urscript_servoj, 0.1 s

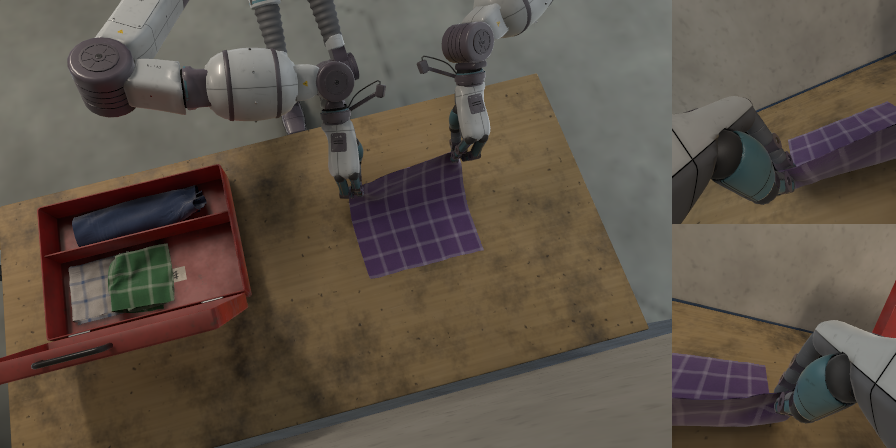R joints 142 37 -106 121 46 -85 119, 761 -47 926, 30 12 -95, 88 -42 23, 0, tips 19 51 154, 27 68 156, 6 62 153. L joints 128 63 -90 124 48 -64 77, 757 206 923, 23 -16 -96, -97 -6 -22, 0, tips 20 -47 154, 31 -62 155, 7 -58 153. Torso joints 280. Base. Camera 1165 -187 2020, -29 6 -96, 31 95 -4
servoj([2.4836, 0.6393, -1.8478, 2.1183, 0.8061, -1.4893, 2.0690]) # right
rq_move(255) # right
set_thumb([0.019, 0.051, 0.154]) # right
set_index([0.027, 0.068, 0.156]) # right
set_middle([0.006, 0.062, 0.153]) # right
servoj([2.2411, 1.1050, -1.5708, 2.1657, 0.8299, -1.1108, 1.3426]) # left
rq_move(255) # left
set_thumb([0.020, -0.047, 0.154]) # left
set_index([0.031, -0.062, 0.155]) # left
set_middle([0.007, -0.058, 0.153]) # left
set_torso([0.280])
set_base([0.000, 0.000, 0.0000])

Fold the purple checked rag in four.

servoj([2.4838, 0.6412, -1.8538, 2.1316, 0.8146, -1.4926, 2.0780]) # right
rq_move(254) # right
set_thumb([0.025, 0.086, 0.138]) # right
set_index([0.029, 0.044, 0.145]) # right
set_middle([0.007, 0.054, 0.149]) # right
servoj([2.2334, 1.1145, -1.5726, 2.1839, 0.8266, -1.1160, 1.3487]) # left
set_thumb([0.025, -0.082, 0.139]) # left
set_index([0.028, -0.039, 0.144]) # left
set_middle([0.007, -0.049, 0.149]) # left
set_base([0.000, 0.000, -0.0001])
